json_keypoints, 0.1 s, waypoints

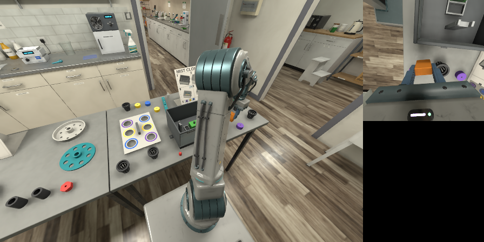R 350 -374 958, 0 -1 -100, 98 19 0, 41. Base. Camera -3 115 1431, 64 -30 -71, -42 -91 0
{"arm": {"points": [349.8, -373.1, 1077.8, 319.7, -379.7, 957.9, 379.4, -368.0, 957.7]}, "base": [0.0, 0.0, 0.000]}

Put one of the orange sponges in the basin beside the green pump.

{"arm": {"points": [356.8, -358.9, 1146.9, 330.2, -364.3, 1027.1, 382.3, -354.6, 1026.8]}, "base": [-0.1, 0.0, 0.000]}
